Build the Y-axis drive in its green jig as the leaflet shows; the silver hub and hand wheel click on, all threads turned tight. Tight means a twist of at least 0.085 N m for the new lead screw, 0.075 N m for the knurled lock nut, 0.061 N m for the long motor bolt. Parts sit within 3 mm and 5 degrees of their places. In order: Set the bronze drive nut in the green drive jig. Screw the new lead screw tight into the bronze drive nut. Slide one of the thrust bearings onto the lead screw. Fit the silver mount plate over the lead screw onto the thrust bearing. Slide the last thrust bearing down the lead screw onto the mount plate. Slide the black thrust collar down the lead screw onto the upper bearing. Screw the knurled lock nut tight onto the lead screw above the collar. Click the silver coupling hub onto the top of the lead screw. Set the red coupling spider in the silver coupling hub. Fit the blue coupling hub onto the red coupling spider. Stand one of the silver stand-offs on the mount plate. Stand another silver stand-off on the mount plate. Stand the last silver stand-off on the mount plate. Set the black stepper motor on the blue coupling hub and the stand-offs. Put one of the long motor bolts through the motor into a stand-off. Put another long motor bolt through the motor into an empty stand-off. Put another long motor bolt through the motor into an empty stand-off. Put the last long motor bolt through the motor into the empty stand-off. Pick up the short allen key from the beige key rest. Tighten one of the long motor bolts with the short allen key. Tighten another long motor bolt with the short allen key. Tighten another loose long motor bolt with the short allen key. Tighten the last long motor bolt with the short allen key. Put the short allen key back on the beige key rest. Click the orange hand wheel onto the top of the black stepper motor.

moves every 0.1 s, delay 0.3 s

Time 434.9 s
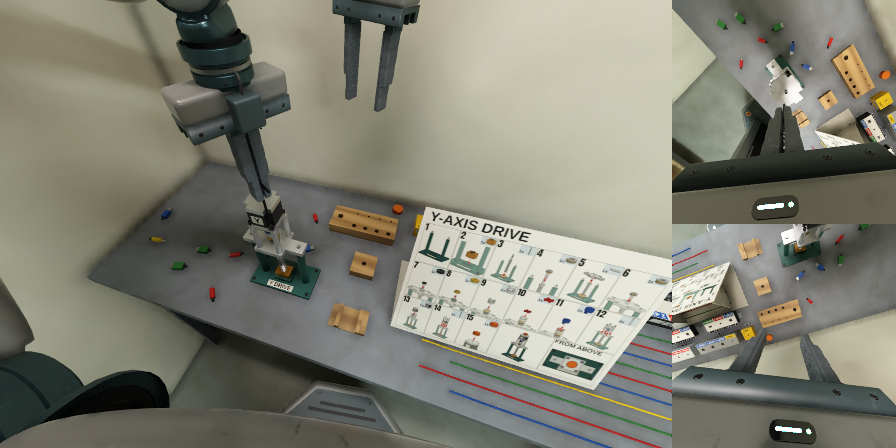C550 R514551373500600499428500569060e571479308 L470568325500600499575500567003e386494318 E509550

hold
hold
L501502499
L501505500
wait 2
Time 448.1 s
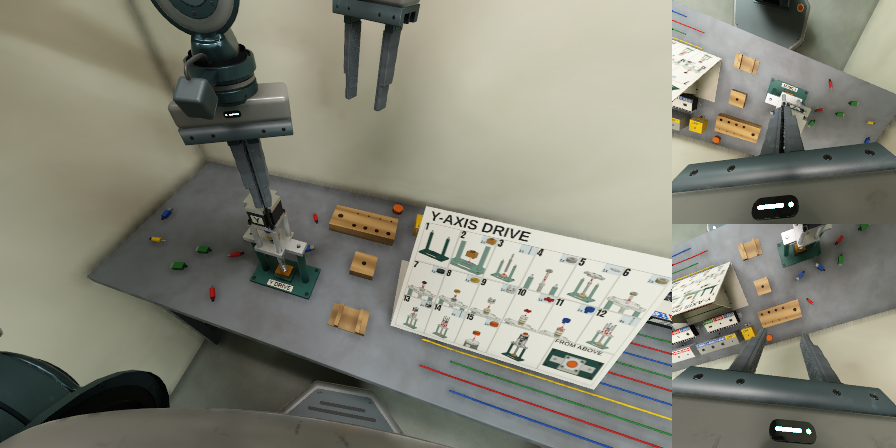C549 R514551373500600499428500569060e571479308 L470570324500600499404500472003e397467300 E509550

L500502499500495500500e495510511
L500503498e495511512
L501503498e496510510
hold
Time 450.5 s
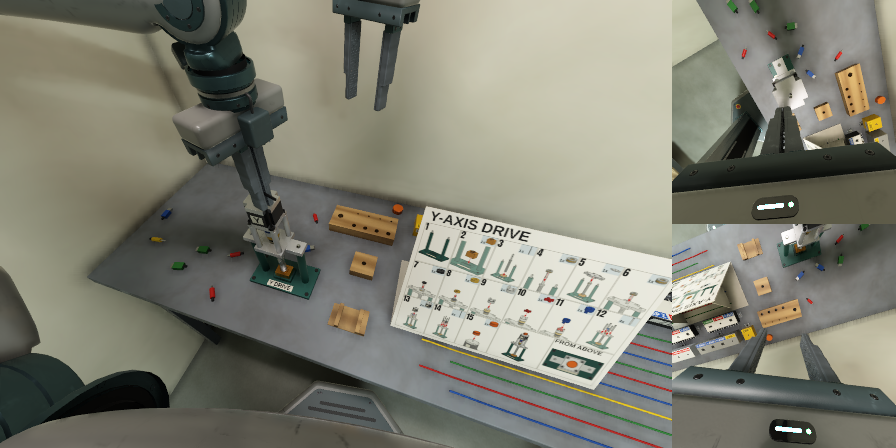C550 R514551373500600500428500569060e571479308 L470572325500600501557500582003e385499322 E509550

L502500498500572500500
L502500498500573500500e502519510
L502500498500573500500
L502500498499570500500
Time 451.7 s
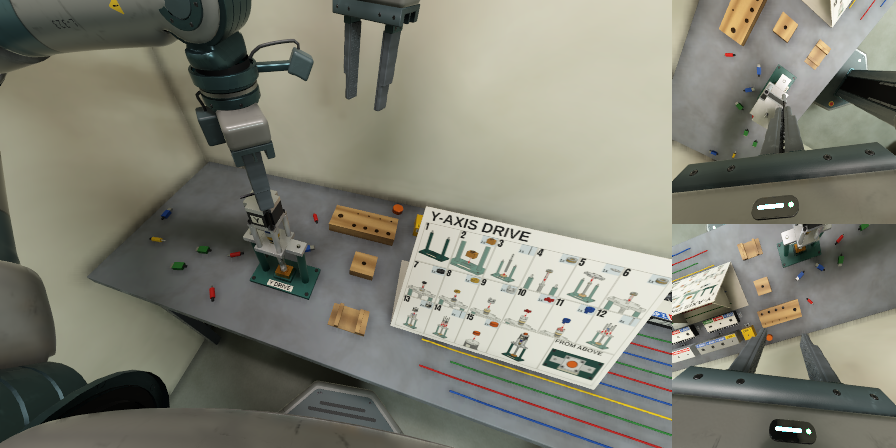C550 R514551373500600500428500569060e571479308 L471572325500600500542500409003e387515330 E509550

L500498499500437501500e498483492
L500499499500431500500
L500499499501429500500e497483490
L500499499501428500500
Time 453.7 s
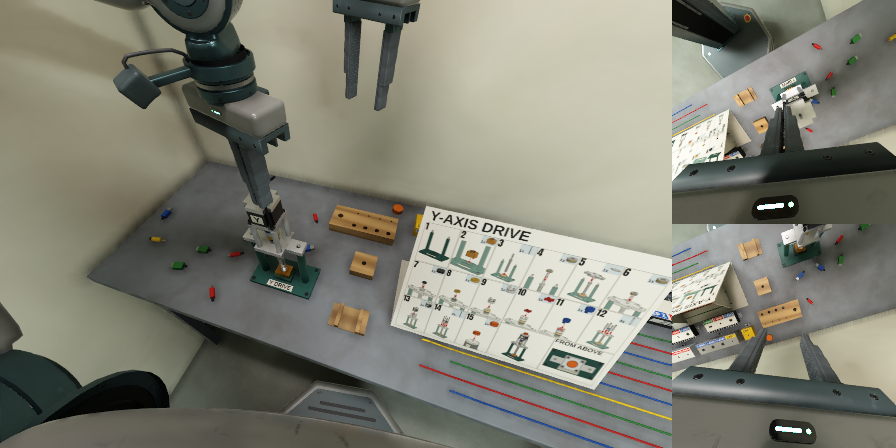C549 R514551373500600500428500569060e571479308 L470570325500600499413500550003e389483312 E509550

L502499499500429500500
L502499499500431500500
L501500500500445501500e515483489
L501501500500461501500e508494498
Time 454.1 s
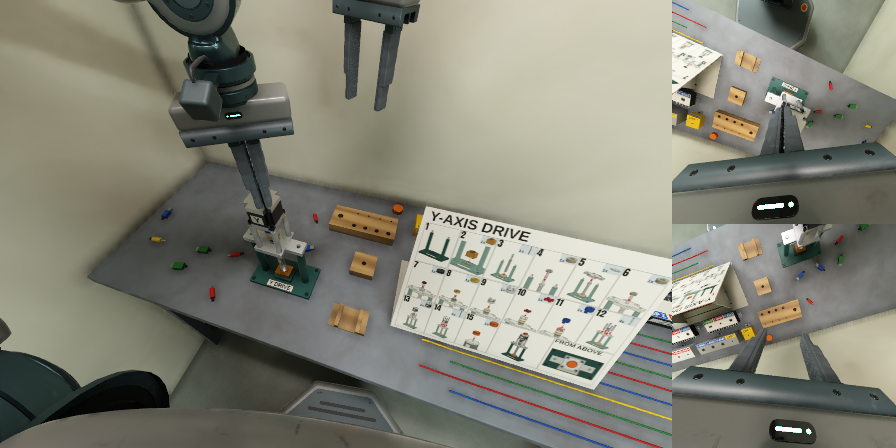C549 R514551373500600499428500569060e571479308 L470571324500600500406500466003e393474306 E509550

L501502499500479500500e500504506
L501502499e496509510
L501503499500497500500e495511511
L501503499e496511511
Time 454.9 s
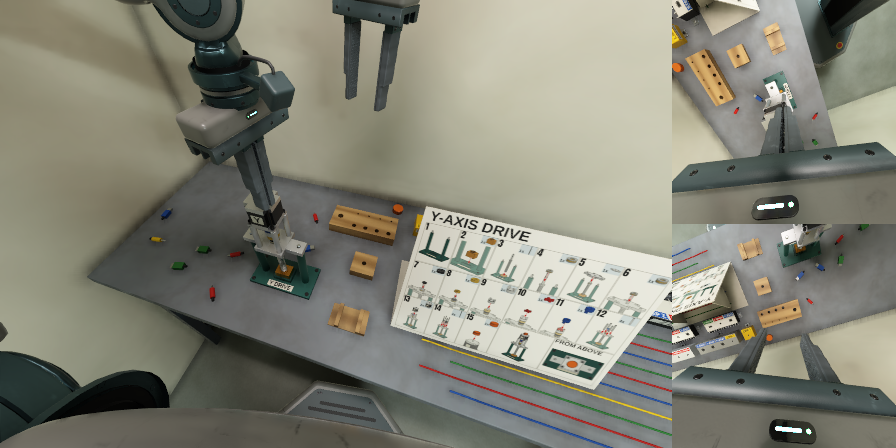C549 R514551373500600500428500569060e571479308 L470572325500600500447500415003e396470303 E509550

L501500498500524500500
L500500498500548500500
L500500498499566500500e485529521
L500500498499571499500
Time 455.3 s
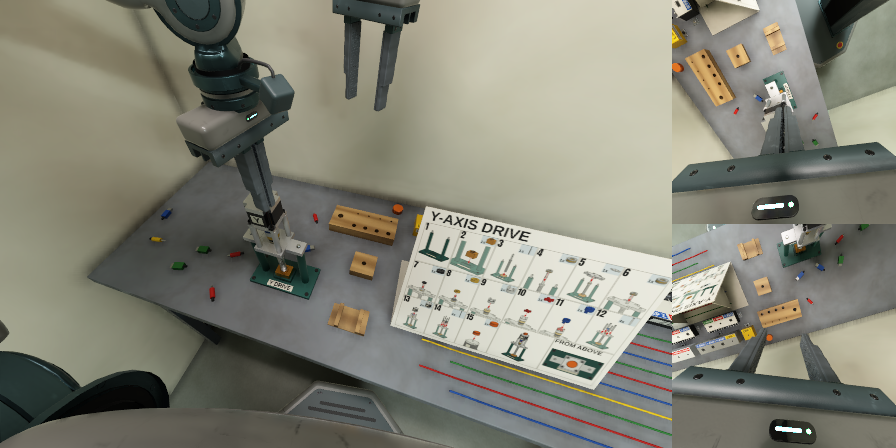C549 R514551373500600500428500569060e571479308 L470572325500600500446500416003e395471304 E509550

L500500499499572499500e487529520
L500500498500572499500
L500500499500573500500
L500500499500573500500e492527517
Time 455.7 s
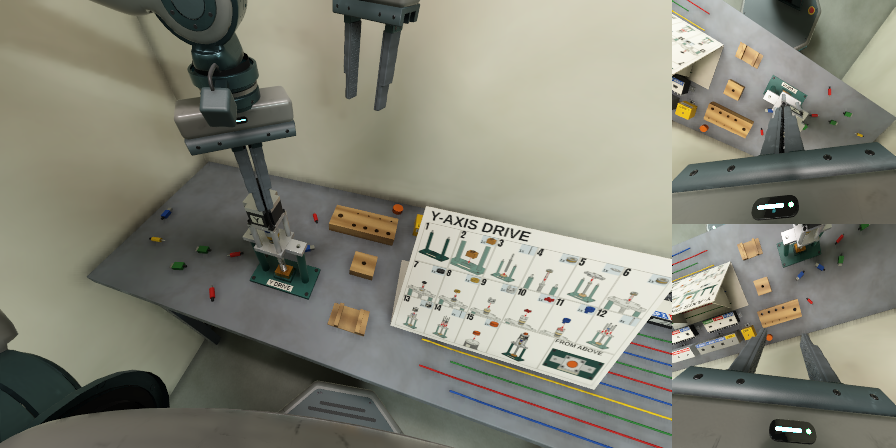C550 R514551373500600500428500569060e571479308 L470572325499600500403500475003e391478309 E509550

L500500499499572500500
L500500500499572500500e494525514
L501500500499572500500
L501500500499572500500e497524514
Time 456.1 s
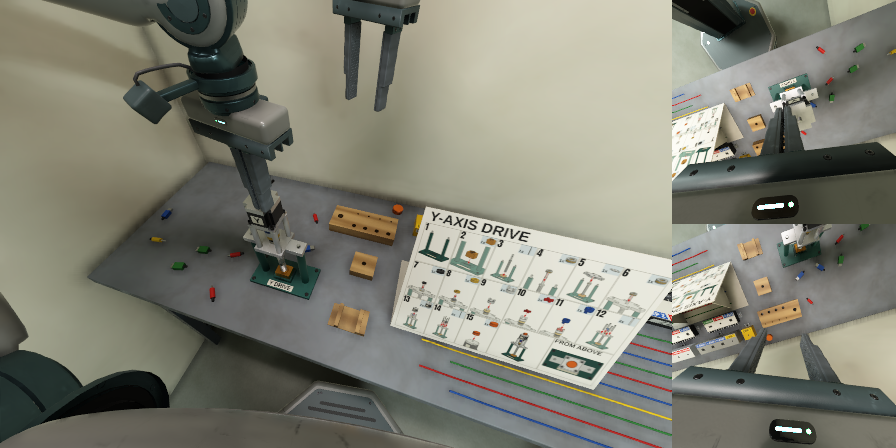C550 R514551373500600500428500569060e571479308 L470573325499600501418499558003e388488315 E509550

L501500500499572500500
L501500499499572499500e497523512
L501500499500572499500
L501500499500572500500
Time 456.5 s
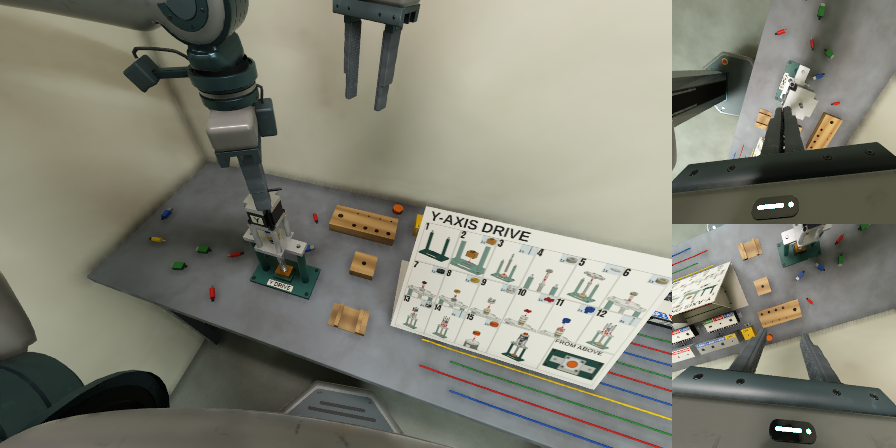C550 R514551373500600500428500569060e571479308 L470572325499600500490500600003e386495320 E509550

L502500499500572500500e501522512
L502500499499572500500
L502500499499572500500e503519511
L502500499499572500500
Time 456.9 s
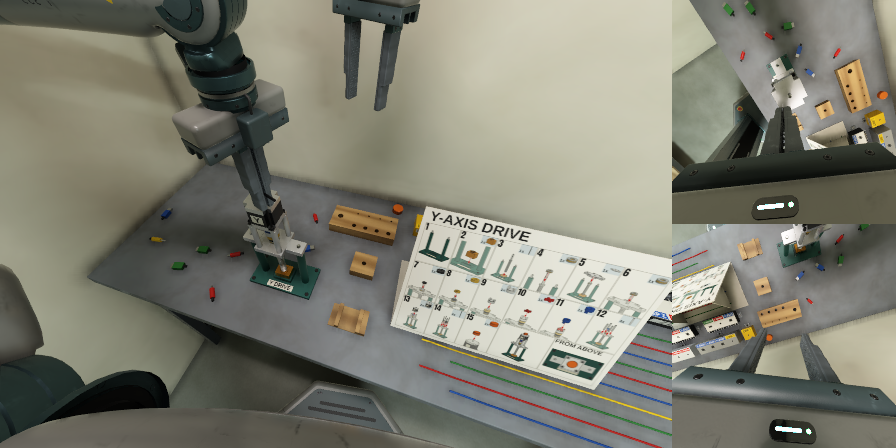C550 R514551373500600500428500569060e571479308 L470572325500600501569500572003e385503324 E509550

L502500498500572500500e504520511
L502500498500572500500
L502500498500572500500e505520510
L502500498500570500500
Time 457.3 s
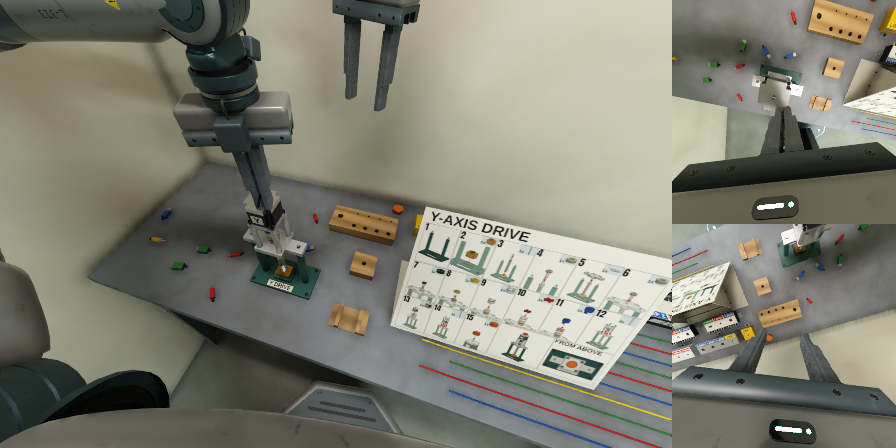C550 R514551373500600500428500569060e571479308 L470573325500600500600500494003e386510327 E509550

L501500498500557500500
L501500498500541500500e503511505
L501499498500523501500
L501498498
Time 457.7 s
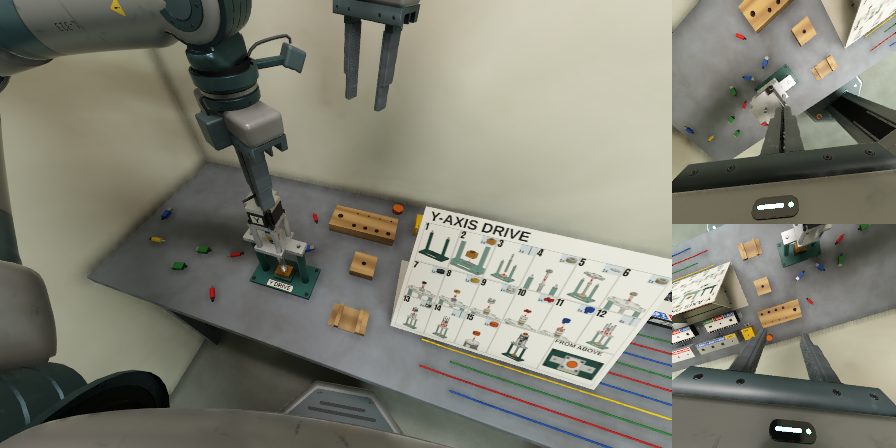C550 R514551373500600500428500569060e571479308 L470573325500600500562500422003e387516331 E509550

L501495498
L501492498500497500500
L500492499500476500500
L500495499500453500500e497488494
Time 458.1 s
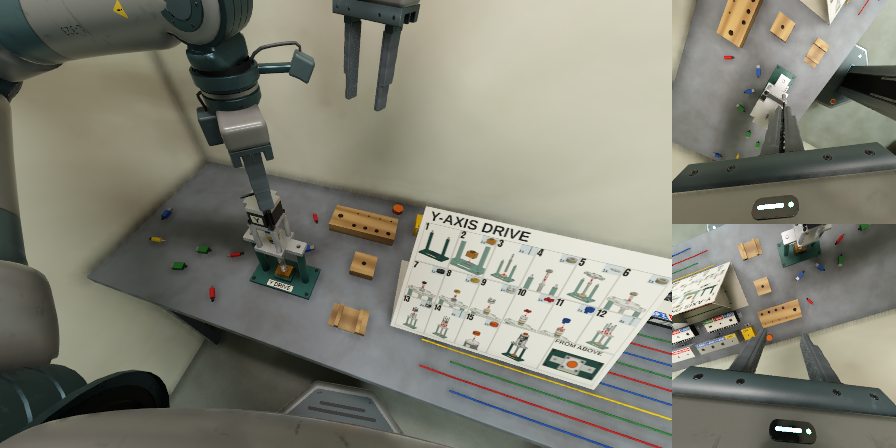C550 R514551373500600500428500569060e571479308 L471572325500600500538500408003e388519332 E509550

L500498500500437500500e496483491
L501499500500431500500
L501499499501429500500e498482491
L500499499501428500500
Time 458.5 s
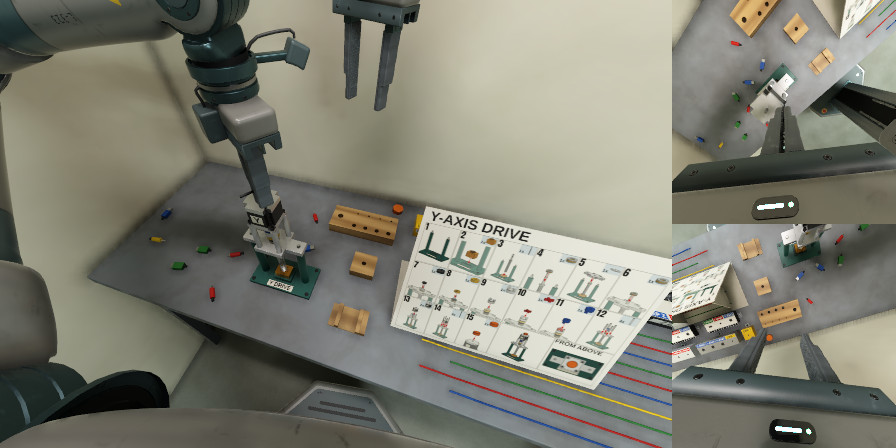C550 R514551373500600500428500569060e571479308 L470571325500600500566500425003e388516331 E509550

L500499498500428500500e496481489
L500499498500428500500
L500498498500428500500
L500499499501429500500e499481489
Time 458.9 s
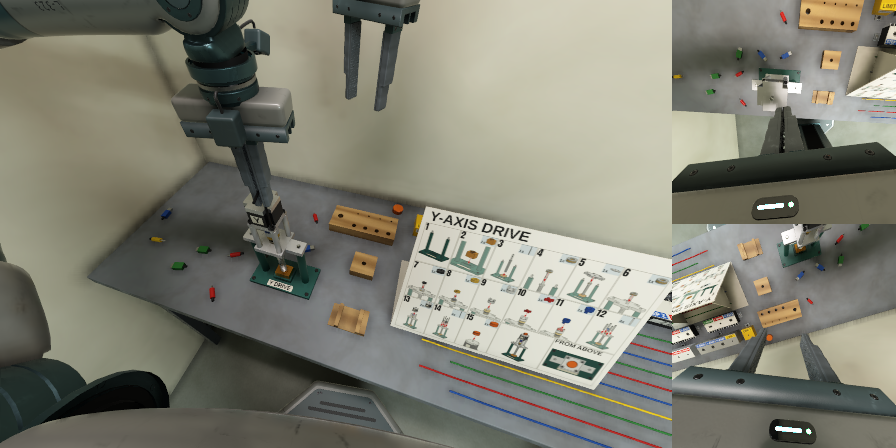C550 R514551373500600500428500569060e571479308 L470571325500600500600500500003e386509328 E509550

L500499498501429500500
L500499498500429500500e500479488
L501499497500428500500
L501499498500428500500
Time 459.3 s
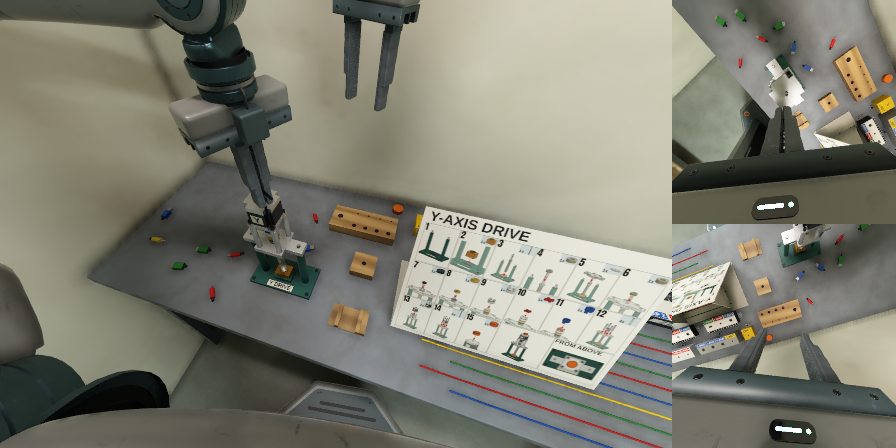C550 R514551373500600499428500569060e571479308 L470571325500600500565500576003e386503324 E509550

L501499498501428500500e504480488
L501499498501428500500
L501498497501428500500e506476485
L502498497500429500500
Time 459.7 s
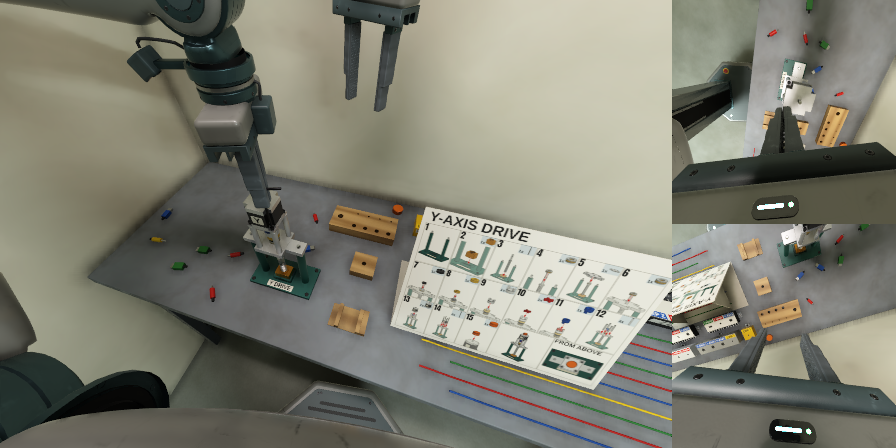C549 R514551373500600500428500569060e571479308 L470571325500600500485500599003e386496320 E509550

L502498498500429500500e509475486
L502499499500429500500
L502499499500428501500e512474485
L502499499500428501500
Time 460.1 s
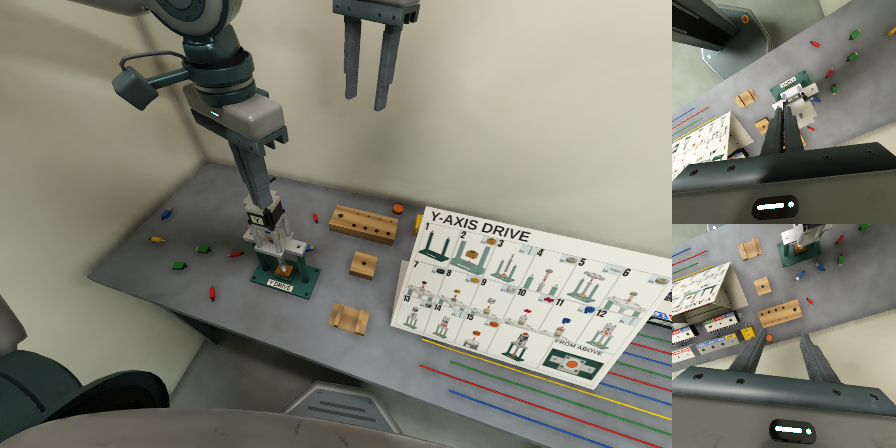C550 R514551373500600500428500569060e571479308 L470571325500600500422500562003e387488315 E509550

L502499499500428501500e515472482
L502499499501431500500
L501500499501445500500e510484490
L501501499501461500500e504498500
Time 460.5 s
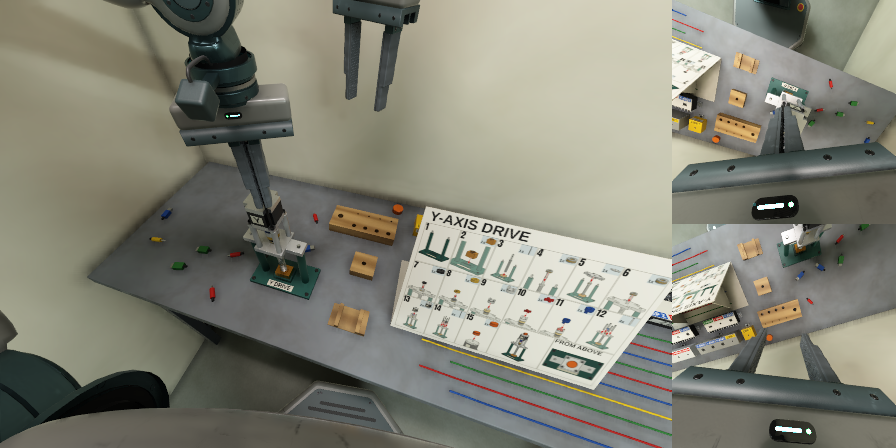C550 R514551373500600499428500569060e571479308 L470571325500600499404500471003e391479309 E509550

L501502499500479500500e499508508
L501503499e497511510
L501503499e497512511
L501503498e497512511
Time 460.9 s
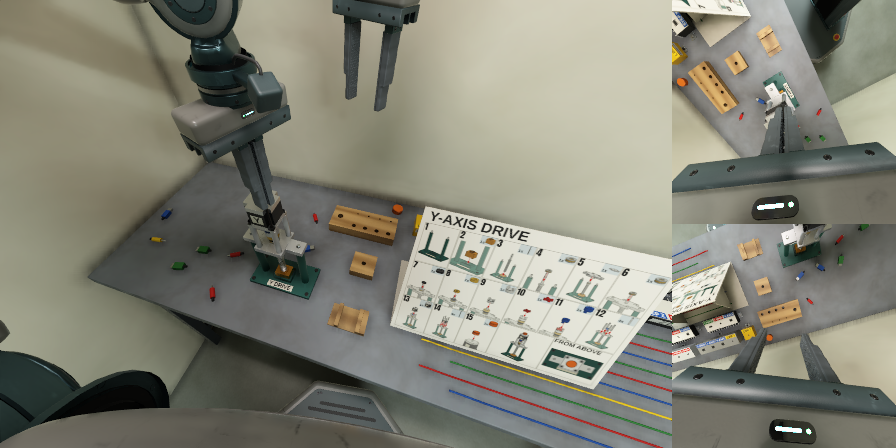C549 R514551373499600500428500569060e570479308 L470571325500600500437500423003e394472305 E509550

Le498509508
L501501498500500500500
hold
hold
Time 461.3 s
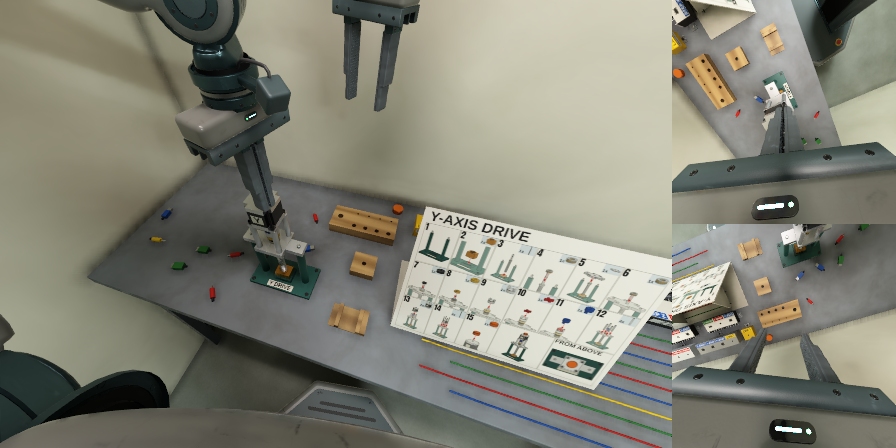C550 R514551373500600500428500569060e571479308 L470572325500600500443500418003e393476307 E509550

L501500498500524500500
L500500498500548500500
L500500498499565500500
L500500499499570500500e489528518
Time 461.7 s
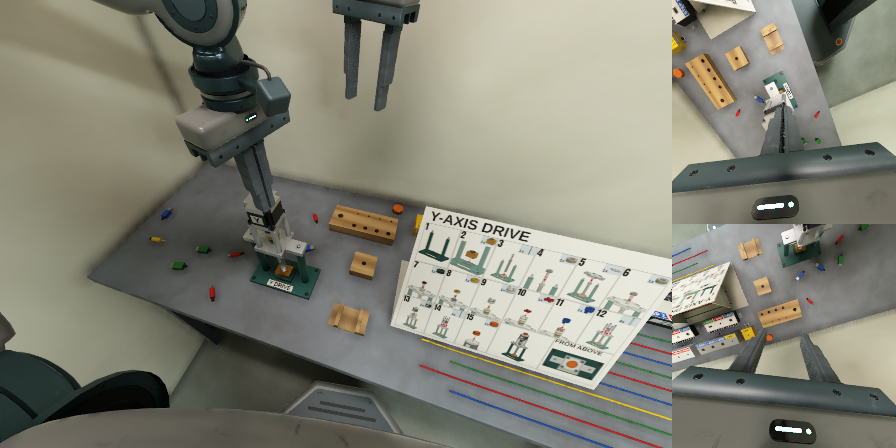C550 R514551373500600500428500569060e571479308 L470572325500600500442500418003e392476308 E509550

L500500499499572500500
L500500499499573499500e492526516
L500500499500573499500
L500500499500572499500
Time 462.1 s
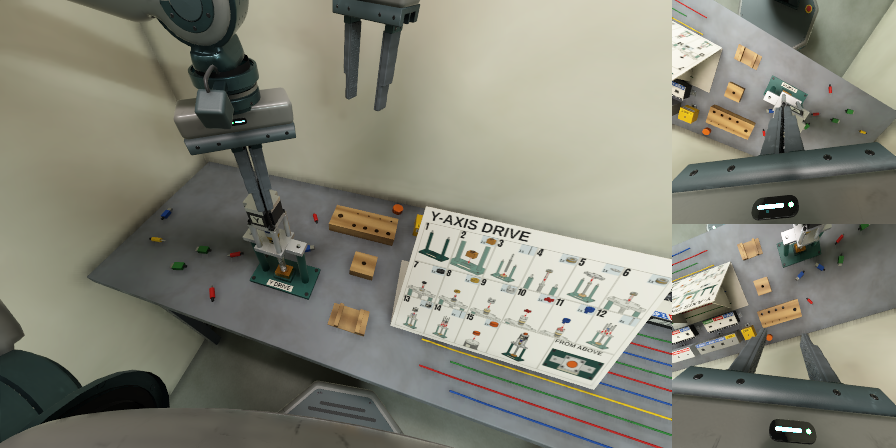C550 R514551373500600500428500569060e571479308 L470572325499600500402499479003e389484313 E509550

L500500499500572500500e495525514
L500500499499572500500
L501500500499572500500e498523513
L501500500499573500500
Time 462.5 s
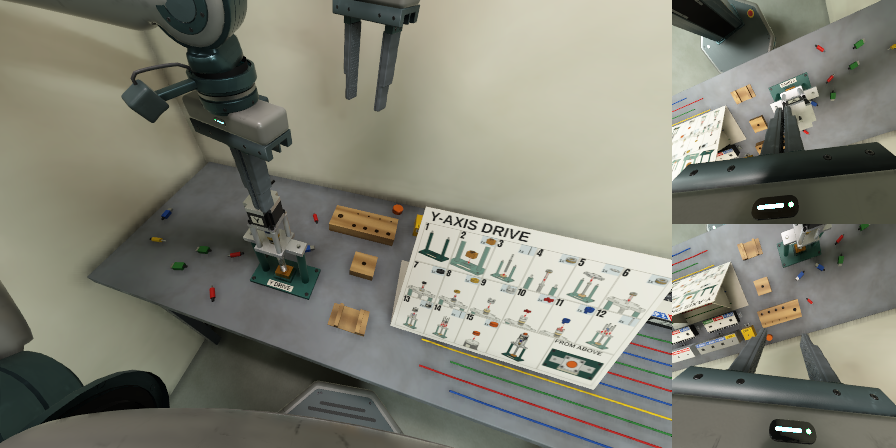C550 R514551373500600500428500569060e571479308 L470573325500600500421500561003e387492318 E509550

L501500499500573500500e499522512
L501500499500573500500
L501500499500572500500e500521511
L502500499499572500500
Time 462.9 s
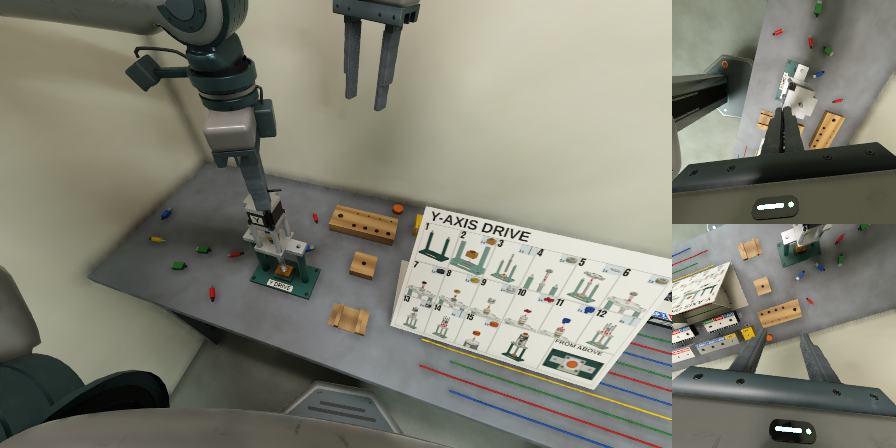C550 R514551373500600500428500569060e571479308 L470573325500600500495500600003e386500322 E509550

L502500499499572500500e502520511
L502500499499572500500
L502500499499572500500e503520510
L502500498499572500500
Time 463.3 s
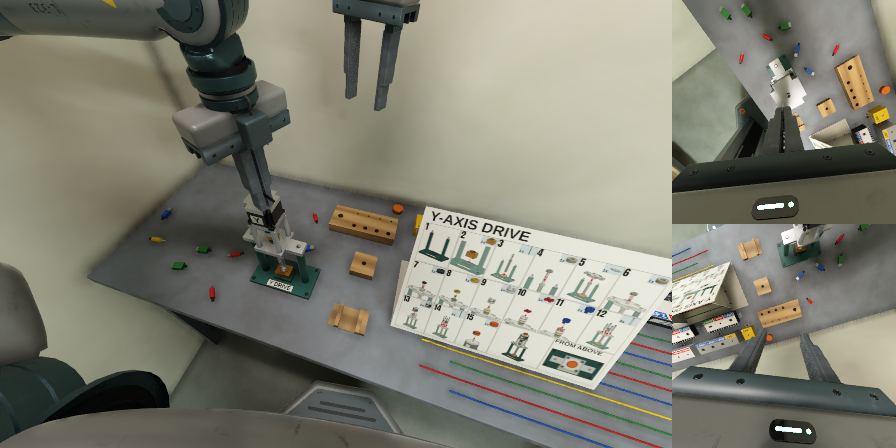C550 R514551373500600500428500569060e571479308 L470573325500600501565500576003e385507326 E509550

L502500498500572500500e504520510
L502500498500572500500
L502500498500573500500e505520510
L502500498500570500500
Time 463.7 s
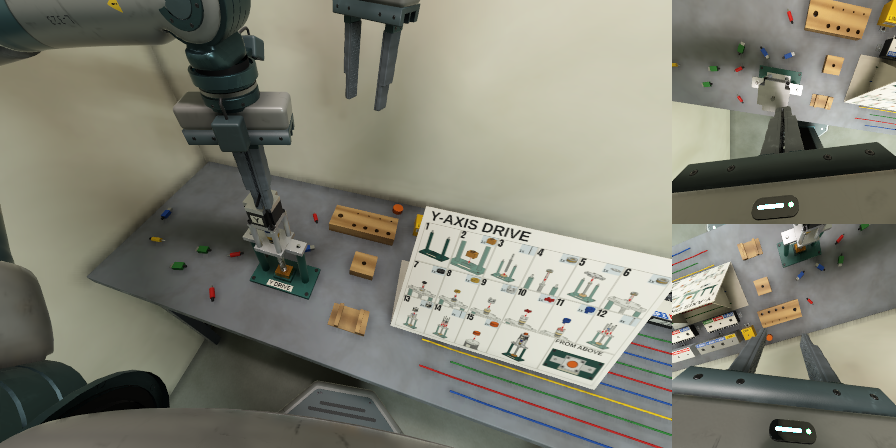C550 R514551373500600500428500569060e571479308 L470572325500600500599500489003e386513329 E509550

L501500498500557500500
L501500498500541500500e503510504
L501499498500523500500
L501498498
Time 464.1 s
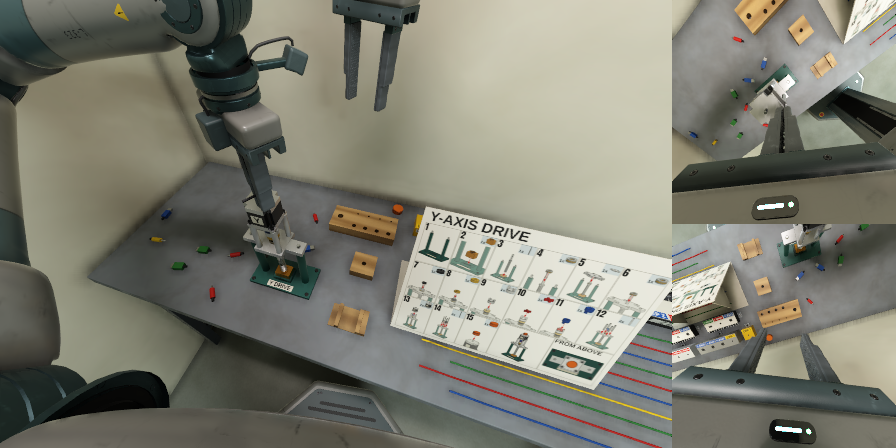C550 R514551373500600500428500569060e571479308 L470573325500600500558500418003e388520333 E509550

L501495498
L501492499500497501500
L501492499500476501500
L501495499500453500500
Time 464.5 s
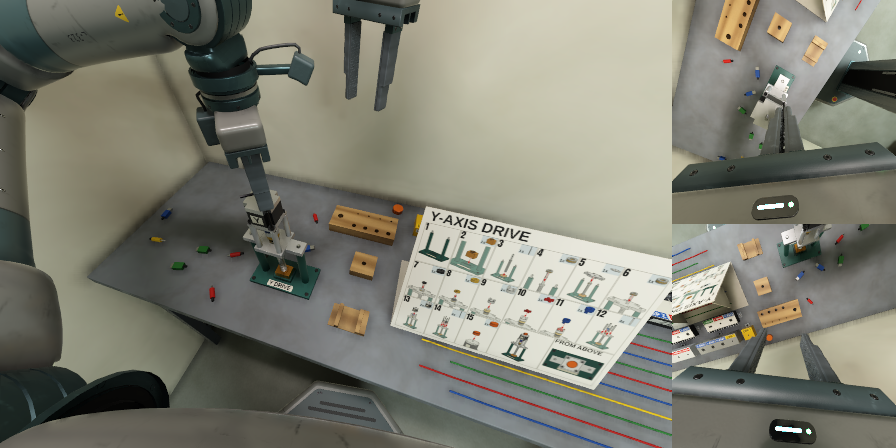C550 R514551373500600500428500569060e571479308 L471573325500600500533500406003e388522333 E509550

L500498499500437500500e495485492
L500499499500431500500
L500499499500429500500e495481490
L500499499501429500500
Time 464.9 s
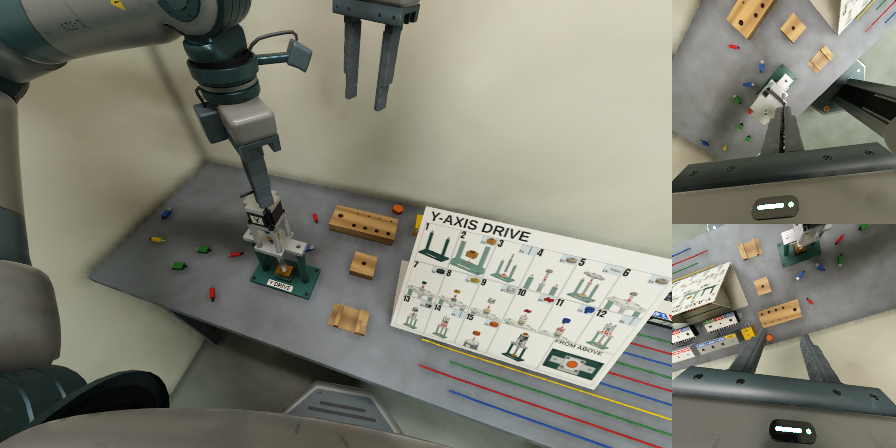C550 R514551373500600500428500569060e571479308 L471571325500600500562500422003e388519333 E509550

L500499499501428500500e496481490
L500499499500428500500
L500499499500428500500e497482490
L500499498500429500500
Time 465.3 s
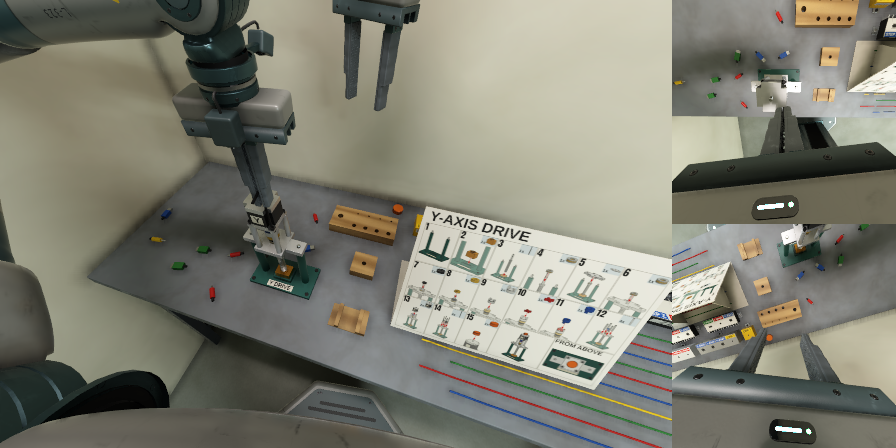C550 R514551373500600500428500569060e571479308 L470571325500600500600500494003e387513329 E509550

L500498498501429500500e498481489
L500498498501428500500
L501498498501428500500e500480489
L501499497500428500500
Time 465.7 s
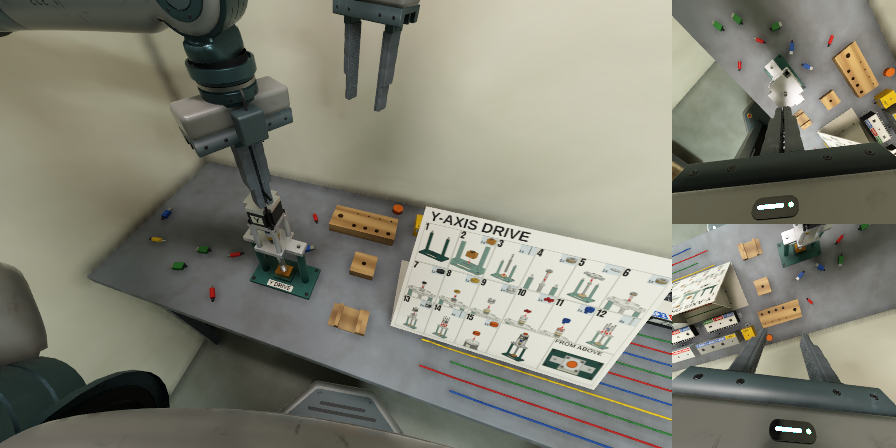C550 R514551373500600499428500569060e571479308 L470571325500600500569501572003e386506326 E509550

L501499497500429500500e503480489
L501499497500429500500
L501499498501429500500e504478488
L502499498501428500500
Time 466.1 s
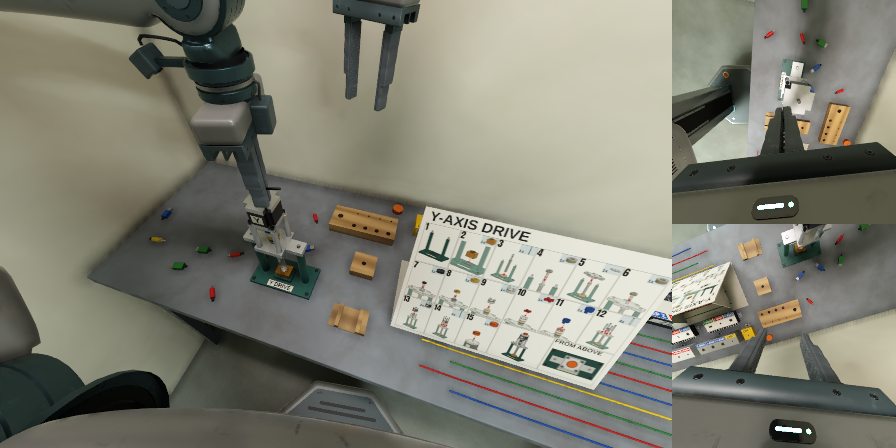C550 R514551373500600500428500569060e571479308 L470571325500600500491500600003e385499322 E509550

L502499498501428500500e506477487
L502499498500428500500
L502499498500428500500e508476486
L502499499500428500500
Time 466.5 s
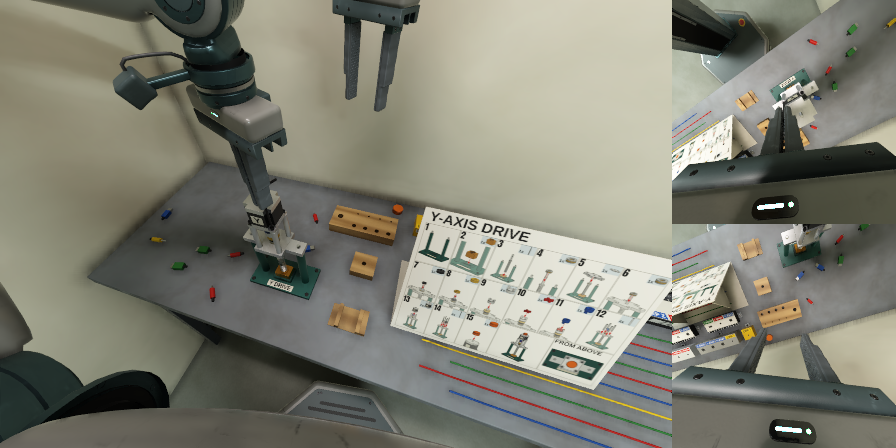C550 R514551373500600500428500569060e571479308 L470571325500600500426500567003e386492318 E509550

L502498499500429501500e512474484
L502499499500431501500
L502500499500445501500
L501501499501461500500
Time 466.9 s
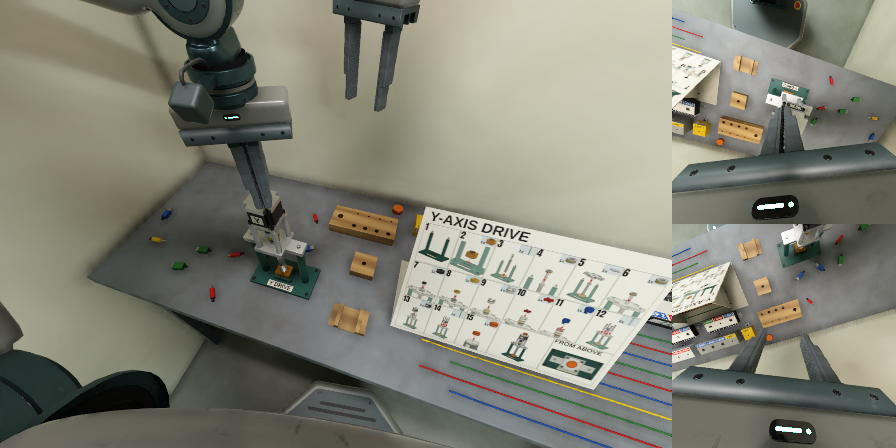C550 R514551373500600499428500569060e571479308 L470571324500600500403500476003e388484313 E509550

L501502499501479500500
L500502499
L500503499500497500500
L501503499
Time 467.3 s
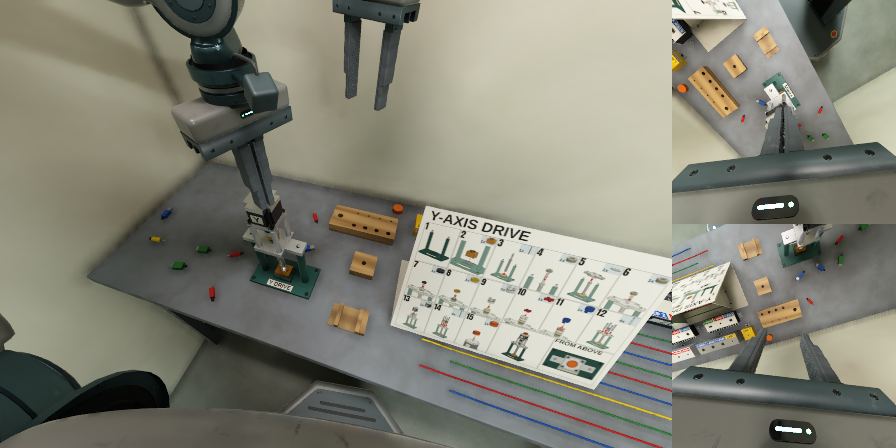C549 R514551373499600500428500569060e570479308 L470571325500600500435500424003e392476308 E509550

hold
hold
L501500498
hold
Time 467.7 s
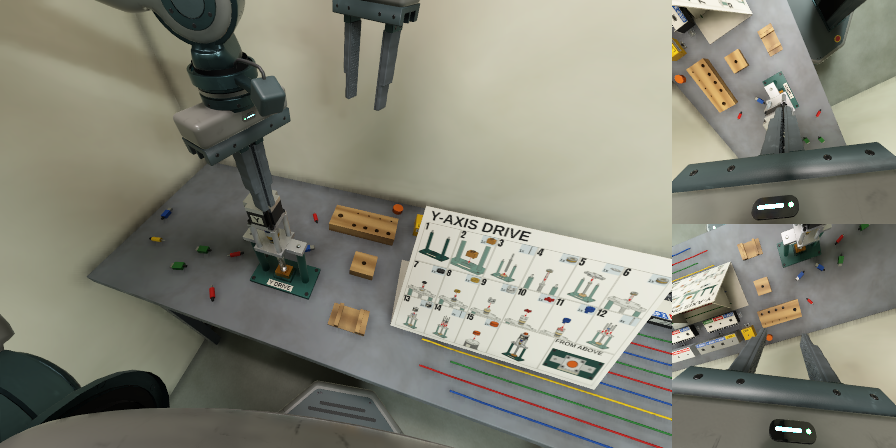C550 R514551373500600500428500569060e571479308 L470572325500600500439500421003e392476307 E509550

hold
L501500498500523500500e497509508
L501500498499547500500
L500500498499564500500e490525518
L500500499499569500500
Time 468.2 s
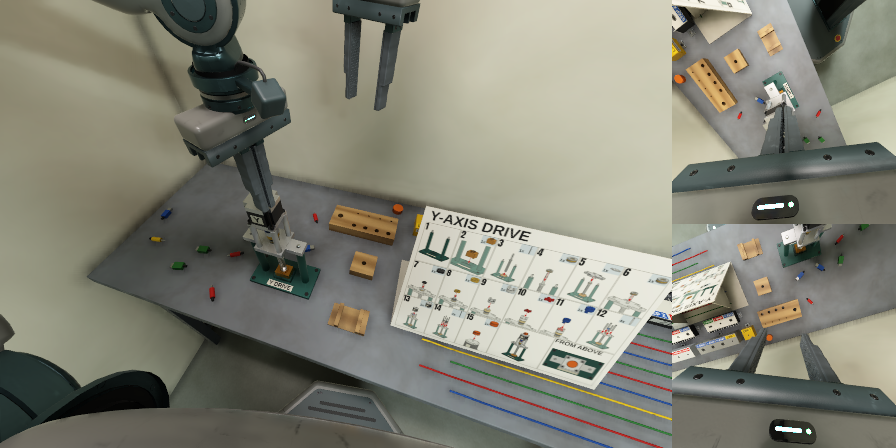C549 R514551373500600500428500569060e571479308 L470572325500600500439500421003e392476308 E509550

L500500499499570499500
L500500499500570499500e491527516
L500500499500570499500
L500500499500570500500
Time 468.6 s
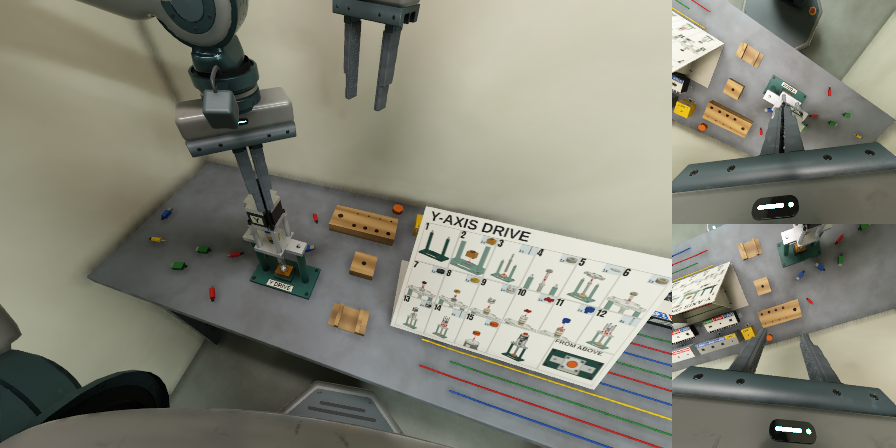C550 R514551373500600500428500569060e571479308 L470573325499600500404499473003e390482312 E509550

L500500499500570500500e495524514
L500500499499570500500
L501500500499570500500e496521512
L501500500499570500500
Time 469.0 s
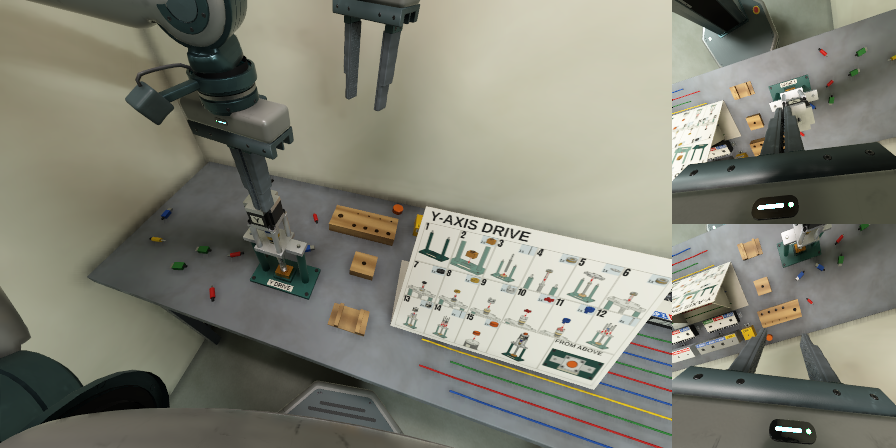C550 R514551373500600500428500569060e571479308 L470573325500600500415500553003e387491317 E509550

L501500499499570500500
L501500499500570500500e498522512
L501500499500570500500
L501500499499570500500e500520511
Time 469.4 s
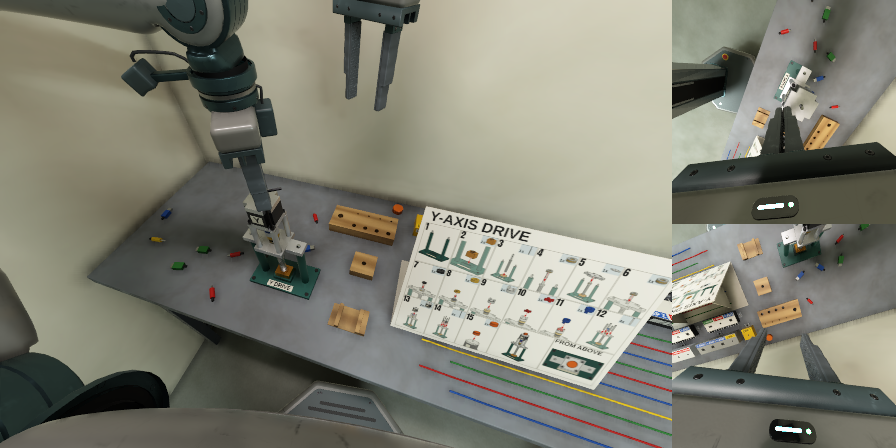C550 R514551373500600500428500569060e571479308 L470573325500600500473500596003e386498321 E509550

L502500499499570500500
L502500499499570500500e502520511
L502500499499570500500
L502500499499570500500e503520510
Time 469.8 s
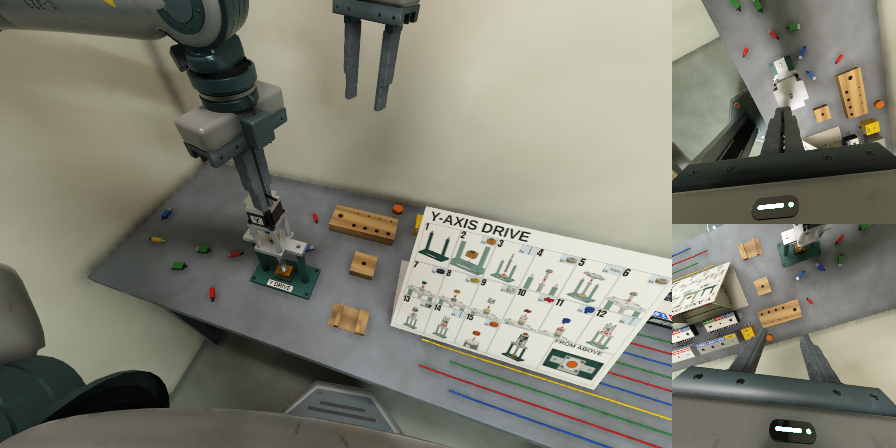C550 R514551373500600500428500569060e571479308 L470573325500600501562500578003e385505325 E509550

L502500498500570500500
L502500498500570500500e504519509
L502500498500570500500
L502500498500567500500e504518509
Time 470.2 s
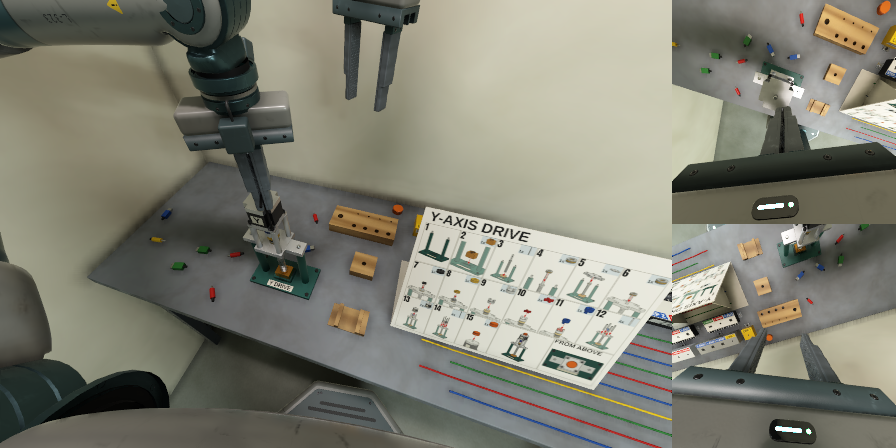C550 R514551373500600500428500569060e571479308 L470573325500600500599500517003e386512329 E509550

L501500498500555500500
L501500498500540500500
L501499498500523500500
L501498498
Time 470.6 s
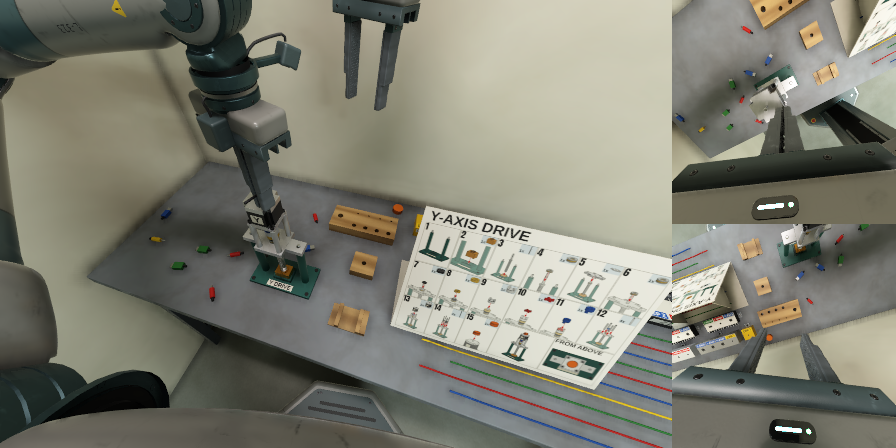C550 R514551373500600500428500569060e571479308 L470573325500600500572500431003e387518332 E509550

L501495498
L501492498500497501500
L501492499500476501500e499488496
L501495499500453500500e497485493
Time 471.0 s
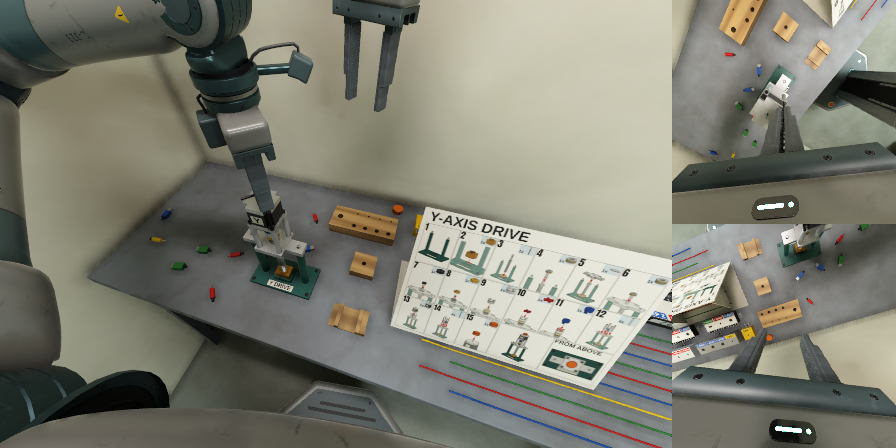C550 R514551373500600500428500569060e571479308 L470573325500600500543500410003e388521333 E509550

L500498500500436500500e495483491
L500499500500429500500
L500499499500427500500e496483491
L500499499501427500500
